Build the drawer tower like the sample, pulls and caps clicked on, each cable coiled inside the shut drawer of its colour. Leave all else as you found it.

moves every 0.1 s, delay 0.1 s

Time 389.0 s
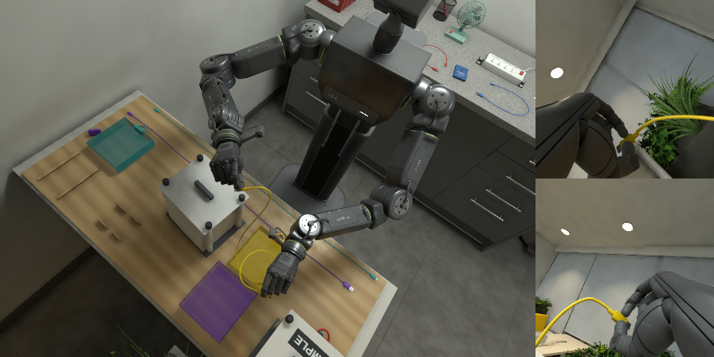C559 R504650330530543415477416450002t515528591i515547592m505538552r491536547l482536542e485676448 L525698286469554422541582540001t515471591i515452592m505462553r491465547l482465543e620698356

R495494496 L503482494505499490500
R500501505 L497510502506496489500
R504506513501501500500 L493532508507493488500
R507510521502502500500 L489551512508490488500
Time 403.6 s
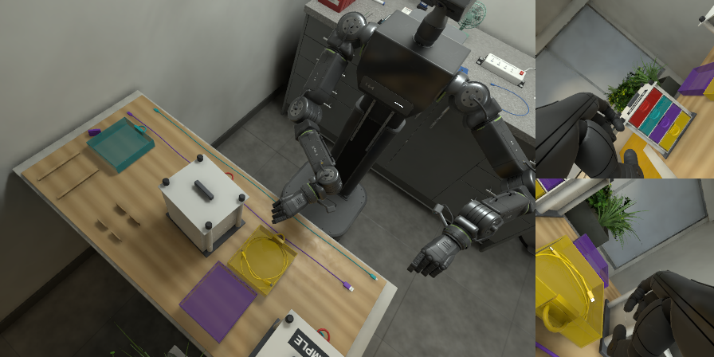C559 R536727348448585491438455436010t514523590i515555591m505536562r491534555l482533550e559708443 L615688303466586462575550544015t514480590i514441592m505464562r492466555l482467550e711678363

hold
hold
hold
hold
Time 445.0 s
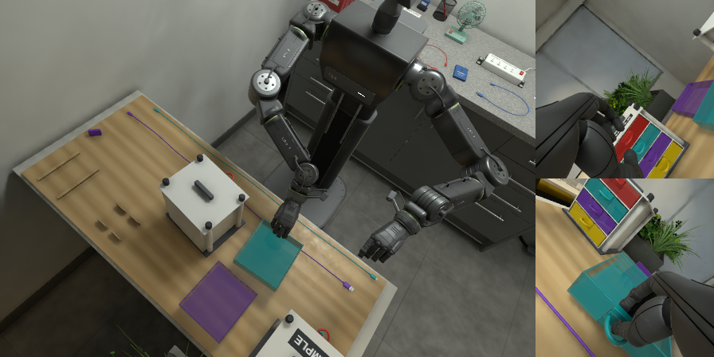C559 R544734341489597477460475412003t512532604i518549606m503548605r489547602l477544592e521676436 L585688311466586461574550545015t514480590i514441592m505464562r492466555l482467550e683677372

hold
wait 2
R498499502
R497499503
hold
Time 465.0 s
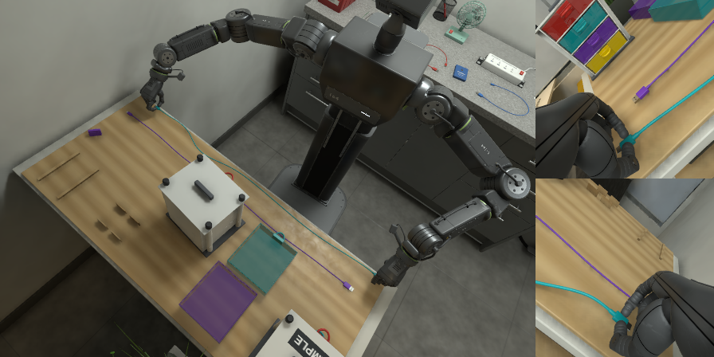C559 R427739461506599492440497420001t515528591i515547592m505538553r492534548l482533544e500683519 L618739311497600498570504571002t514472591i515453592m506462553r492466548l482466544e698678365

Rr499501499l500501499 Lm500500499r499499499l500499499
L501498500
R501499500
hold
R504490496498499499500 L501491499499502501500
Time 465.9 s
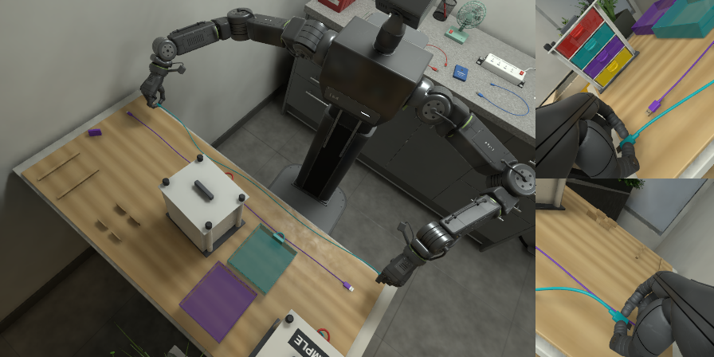C559 R430729456510598484442493419001t515528591i515547592m505538553r491535547l482534543e501683520 L617731309495600495574508567002t514472591i515453592m506462552r491465547l482465543e700673365

R522450478490500500500e507499508 L502452493495507507500
R524450479490501502500 L504452494495506508500
R525450480491501503500 L506452495495505508500
R526450481491502505500 L508452495494505508500
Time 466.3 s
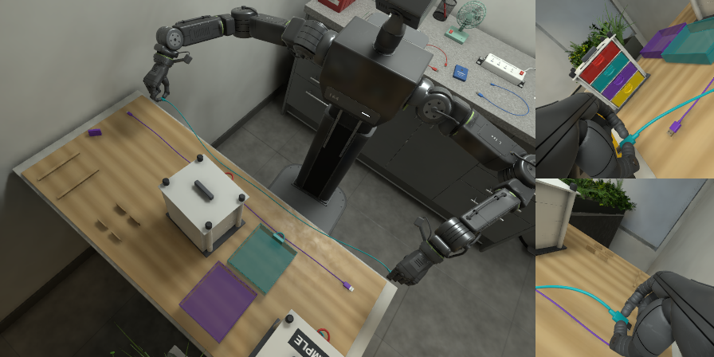C559 R438710446510595471442482421001t515528591i515547592m505538553r491535547l482534543e504683524 L617712306485598489579519559002t514472591i515453592m506462552r491465547l482465543e704662367

R527451482491502508500 L509451494494504509500
R527451482490503510500 L512451493493504510500
R528451482490503512500 L514451491493504511500
R528451482489503513500e508506504 L515450490493503512500
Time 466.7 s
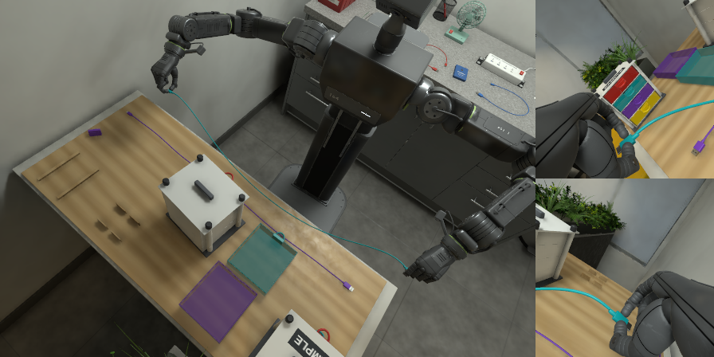C559 R446694440501593462442470424001t515528591i515547592m505538553r491535547l482534543e507685526 L620697304475595483579530553002t514472591i515453592m506462552r491465547l482465543e706653370

R529452482488503514500e506505503 L516450489493503513500
R529453482487503514500 L515451490492502513500
R528452482487503514500 L515452491492502513500
R527452482486502513500 L514452491493501513500
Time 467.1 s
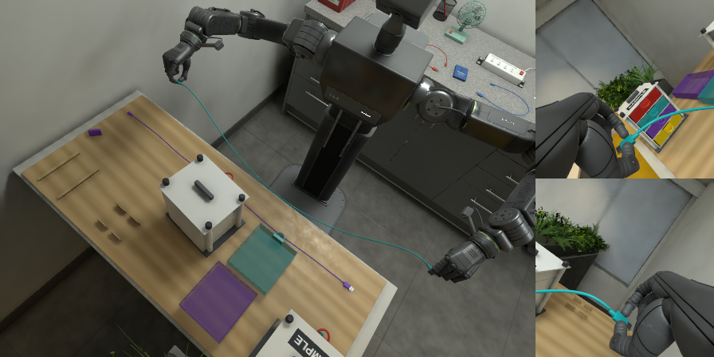C559 R456677433484585450446450432001t515528591i515547592m505538553r491535547l482534543e509687526 L624679300461589476575546547002t514472591i515453592m506462552r491465547l482465543e709647375

R525451482484501512500 L512452492493501513500
R523450481482499511500 L509451490494500513500
R521447480479497511500 L507450488494500514500
R518445478477495511500 L504448485494500515500
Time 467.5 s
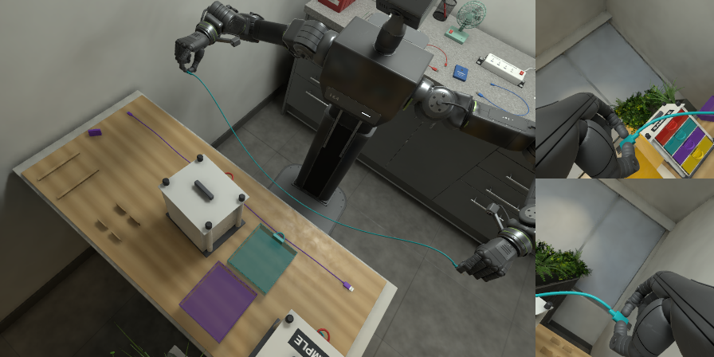C559 R464659426471571436453431444001t515528591i515547592m505538553r491535547l482534543e507689524 L629662296448579469568561542002t514472591i515453592m506462552r491465547l482465543e710648378

R516444476475493511500e483494485 L502448483495499515500
R514446473475492510500 L500450482496499515500
R513449472476491508500 L498452481496499514500
R513455470479492507500 L496457481497499513500
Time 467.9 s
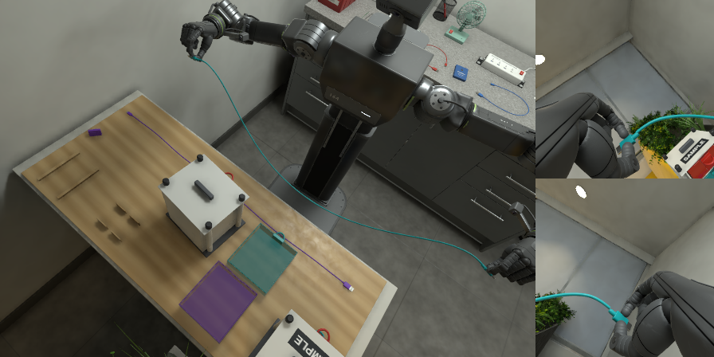C559 R470639417469546417466413464002t515528591i515547592m505538553r491535547l482534543e501687518 L629644290435567464555574538002t514472591i515453592m506462552r491465547l482465543e708651373

R514461468483494505500 L494462481497499510500
R516470464489496503500 L489468483498499507500
R519477460494497503500 L483474487499498504500
R521483458498499504500 L475479493499498501500
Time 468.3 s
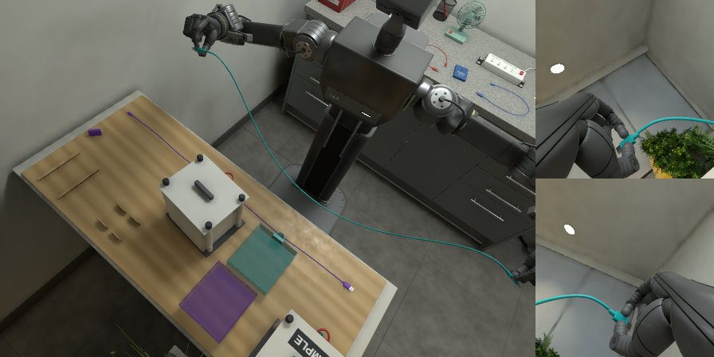C559 R476624404473526407474405481002t515528591i515547592m505538553r491535547l482534543e492682508 L627629283427557462545582536002t514472591i515453592m506462552r491465547l482465543e701657364

R521488459500500505500e478477461 L467483499499497500500
R521490458502500506500e481495445 L461485504498497499500
R524491450503500508500e483506428 L450486509498496499500
R528491441505500510500 L438486514497496498500
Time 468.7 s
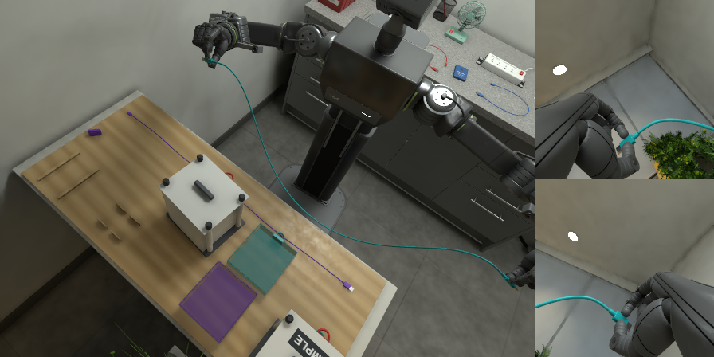C559 R483619389473523407480404482001t515528591i515547592m505538553r491535547l482534543e484674495 L616623280428556459544582536002t514472591i515453592m506462552r491465547l482465543e693659356

R530492436505499512500 L430487517497496498500
R529492436505499512500 L427488519497496498500
R524494441505500511500 L430490519497497498500
R519496447505500509500 L434493519497498497500
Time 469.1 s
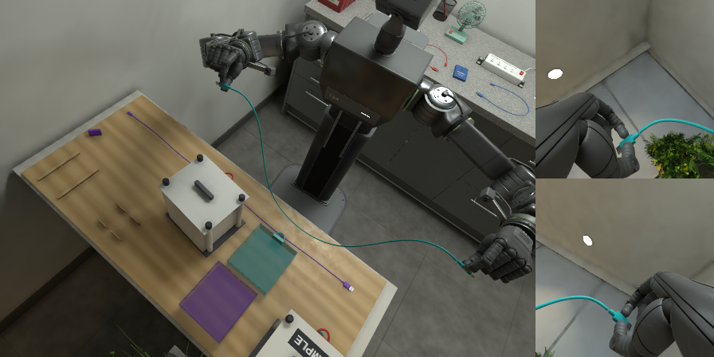C559 R492616368470524408492403477001t515528591i515547592m505538553r491535547l482534543e481675467 L593619285432557454545582536002t514472591i515453592m506462552r491465547l482465543e682657349

R512501454505500506500 L438496518498499495500e454490483
R506506459505500503500 L441501516499500491500
R500512462507500501500 L441505515502500486500
R497518464509500500500 L441510515504501481500
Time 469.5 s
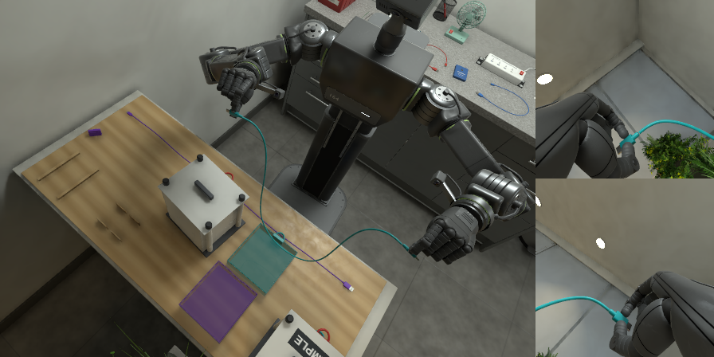C559 R498615350468527409500404472001t515528591i515547592m505538553r491535547l482534543e484673450 L570618290437560452549580535002t514472591i515453592m506462552r491465547l482465543e666654342

R495522466511499500500 L443514515505501478500
R494524468511499499500 L449517514506502477500
R494522471510499499500 L460518512505502480500
R494519473507499499500 L472518509504502484500
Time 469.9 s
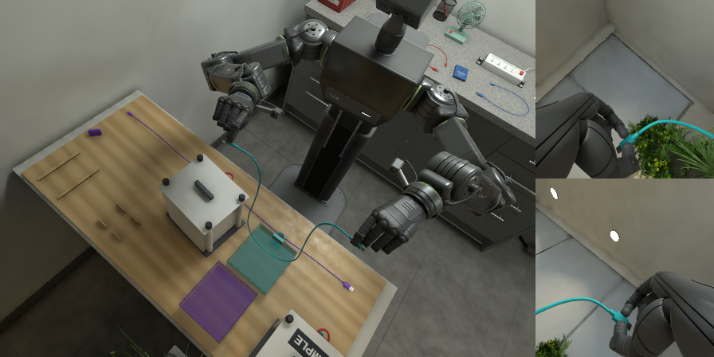C559 R496623338468537413501408461001t515528591i515547592m505538553r491535547l482534543e487671442 L550623294453577457567563539002t514472591i515453592m506462552r491465547l482465543e646646339

R497512482 L485513506
R500506491502500500500 L495507503501500496500
hold
hold
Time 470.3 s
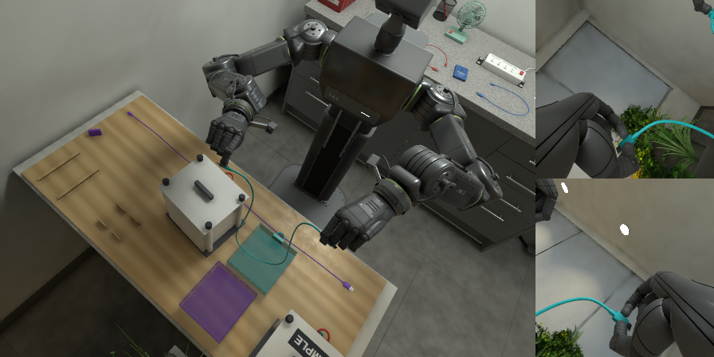C559 R495628330469543415500411455001t515528591i515547592m505538553r491535547l482534543e489671439 L543629296464585461576551540002t514472591i515453592m506462552r491465547l482465543e638643340

hold
hold
hold
R500500501
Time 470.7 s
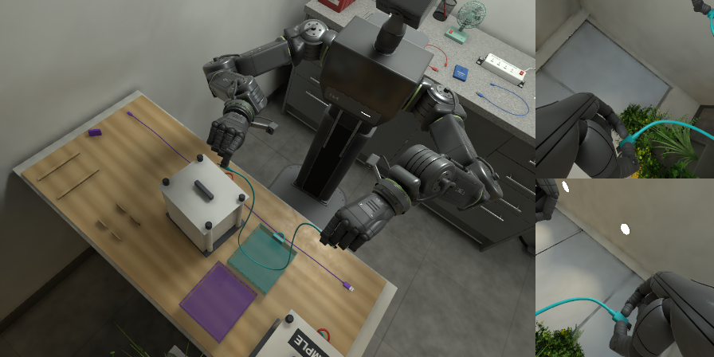C559 R495628330469543415500411455001t515528591i515547592m505538553r491535547l482534543e489670438 L543629296464585461576551540002t514472591i515453592m506462552r491465547l482465543e637643340

R500499502
R500499502
hold
hold
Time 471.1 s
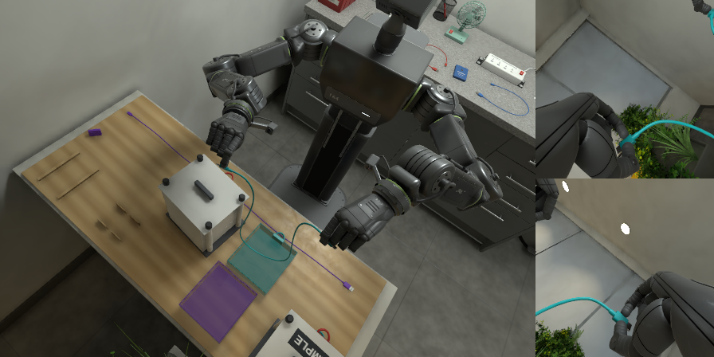C559 R495628330469543415500411454001t515528591i515547592m505538553r491535547l482534543e488670439 L543629296464585461576551540002t514472591i515453592m506462552r491465547l482465543e637643340

hold
hold
hold
hold
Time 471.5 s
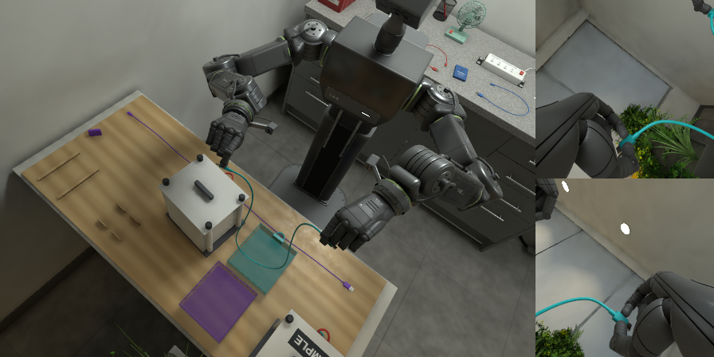C559 R495628330469543415500411455001t515528591i515547592m505538553r491535547l482534543e488670439 L543629296464585461576551540002t514472591i515453592m506462552r491465547l482465543e637643340

hold
hold
hold
hold
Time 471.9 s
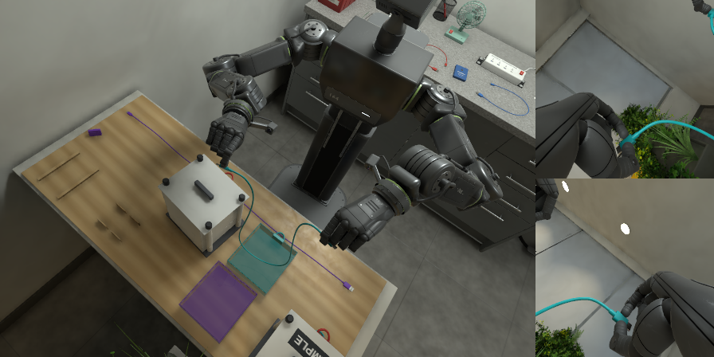C559 R495628330469543415500411455001t515528591i515547592m505538553r491535547l482534543e488670439 L543629296464585461576551540002t514472591i515453592m506462552r491465547l482465543e637643340

hold
hold
hold
hold
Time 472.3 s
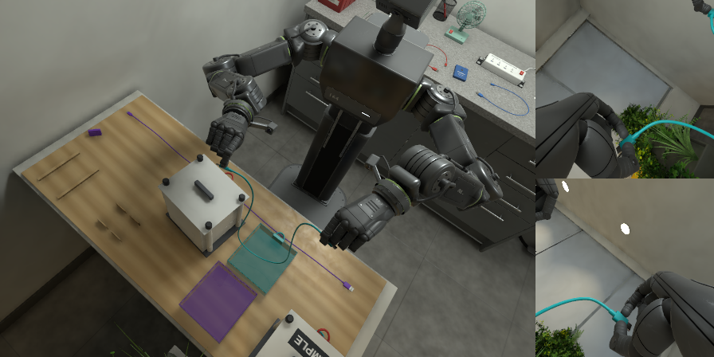C559 R495628330469543415500411455001t515528591i515547592m505538553r491535547l482534543e488670439 L543629296464585461576551540002t514472591i515453592m506462552r491465547l482465543e637643340

hold
hold
hold
R498502492499499500500 L502507501502501501500
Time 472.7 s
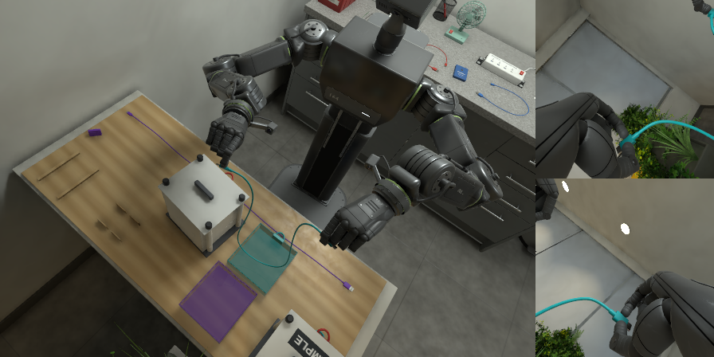C559 R495628330469543415500411455001t515528591i515547592m505538553r491535547l482534543e488670439 L543629296464585461576551540002t514472591i515453592m506462552r491465547l482465543e637643340

R495505483499498500500 L503516501504503502500
R494507476498497500500 L504525501507503505500
R494506474497496500500 L505529500509504507500
R493505476496496500500t502521487i505480483r500501499l500501500 L507530501512504508500e514522497
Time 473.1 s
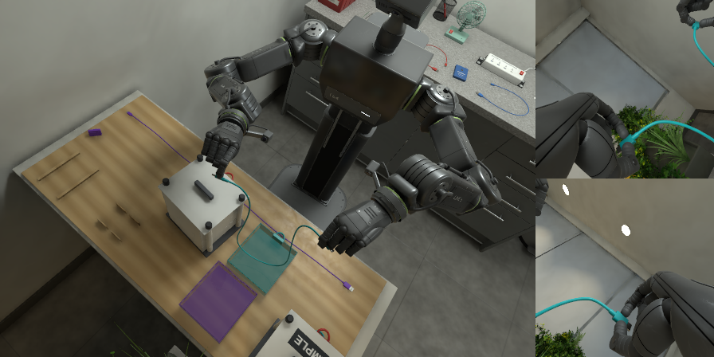C559 R493630324471542414501410456001t515528591i515547592m505538553r491535547l482534543e490671436 L543635296460585466575551541002t514472591i515453592m506462552r491465547l482465543e639647340

R493504478496496500500 L508530501513504508500e514523498
R493504481496496500500 L508529502513503508500e515521499
R494504484496497500500 L507527502512503508500
R496504488496497499500 L505523502510502506500
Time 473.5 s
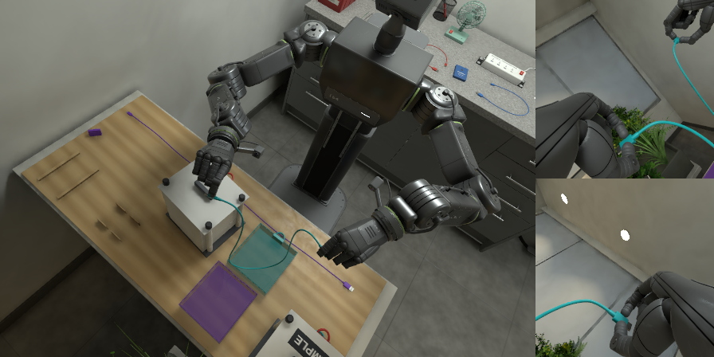C559 R490632315476538411503408460001t514528591i516547592m505538553r491536547l482535543e493671431 L545646297450585481572552545002t514472591i515453592m506462552r491465547l482465543e645655339

R497504493 L503519501508501504500
R497503499498500497500 L500514501505501501500
R496503506499503494500 L497510501503501498500
R494503514500505491500 L492507500503502494500
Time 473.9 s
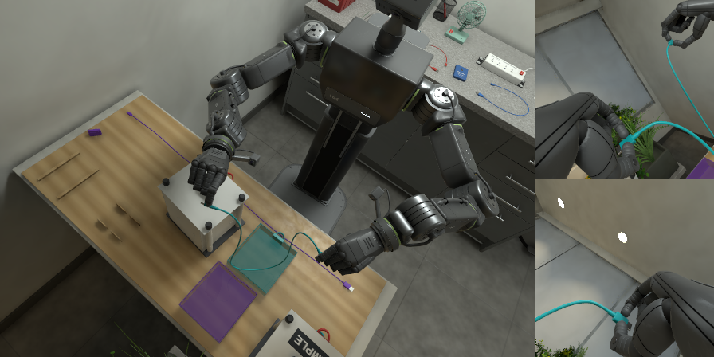C559 R489633313478536409500407463001t514528591i516547592m505538553r491536547l482535543e495673428 L546653297447584490571551549002t514472591i515453592m506462552r491465547l482465543e648660339

R492502520500507488500e500515506 L489505499504502491500
R491502525499509486500e500517508 L486504498504502489500
R491502528499509484500e501519508 L485503497504501489500
R493502530498509484500e502520508 L485503497504501489500
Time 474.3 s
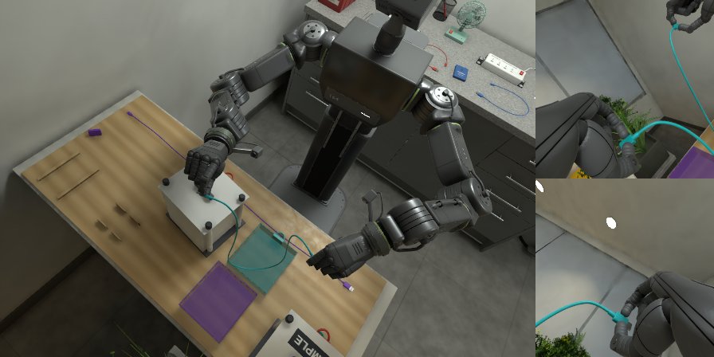C559 R486635319476539411485408464001t514528591i516547592m505538553r491536547l482535543e495677430 L542655296455589495577541549002t514472591i515453592m506462552r491465547l482465543e642658339

R496503530498508484500 L487504498504501489500
R500504529498507486500 L490505499503501491500
R505505527498505488500 L494507500501500494500
R514510526497501491500 L501513502498498498500
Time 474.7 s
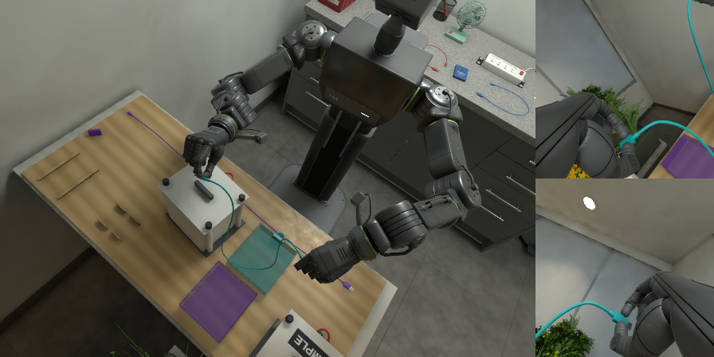C559 R485636329476542413465412468001t514528591i516547592m505538553r491536547l482535543e496684434 L538657295467594500582529550002t514472591i515453592m506462552r491465547l482465543e632653340

R524517526497497493500 L508519504495496502500
R536527529496492494500 L516528506492494507500
R545535532496488495500 L521535509490492511500
R551541535496485496500 L525542511487491513500
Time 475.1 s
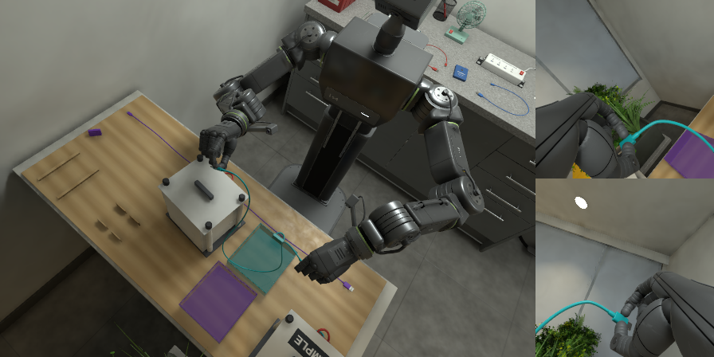C559 R493643339483540410458415470001t514528591i516547592m505538553r491536547l482535543e497694439 L541665295464593492578535552002t514472591i515453592m506462552r491465547l482465543e637658339

R554544536496483496500e511539544 L524546513486490514500
R552544534496483496500e512534545 L520547512485490514500
R548541530497483496500e513528543 L513547510485490513500
R538533523498485497500 L501547507484488511500
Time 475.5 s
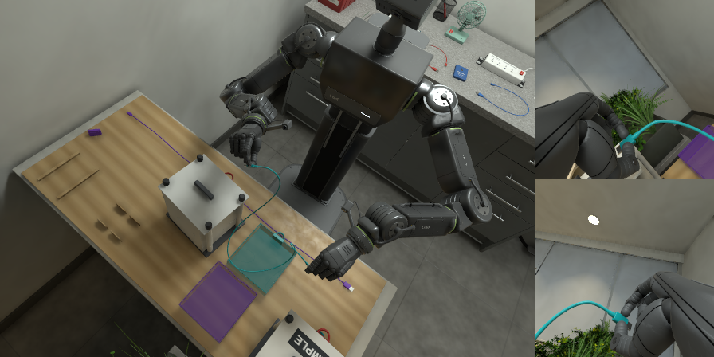C559 R512658351502536407460415466001t514528591i516547592m505538553r491536547l482535543e501708454 L548681298452583471564556553002t514472591i515453592m506462552r491465547l482465543e654673341

R527523516499487498500 L488548505483486510500
R514512505500489500500 L473551503482482509500
R502501496500491500500 L461553501481479508500e441570538
R491492486501493501500 L454551500481478506500e428558543
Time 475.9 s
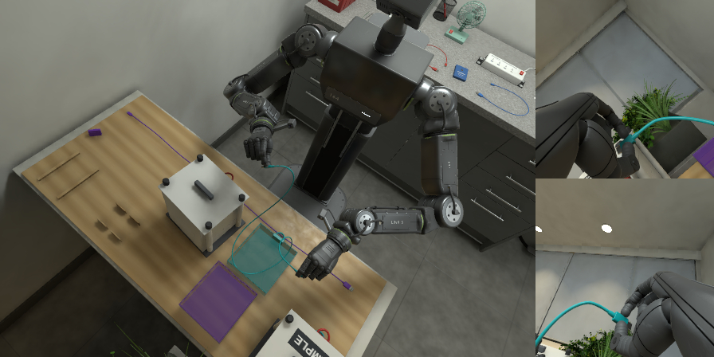C559 R521665355517535408464415462001t514528591i516547592m505538553r491536547l482535543e503712464 L543697299450568447547573550002t514472591i515453592m506462552r491465547l482465543e651694348

R485485480501493502500 L452547499481479504500e424540542
R480481474502494503500 L457537498484483501500
R477478470503494503500 L464524496488488499500
R475475467503495503500 L477502490492494496500
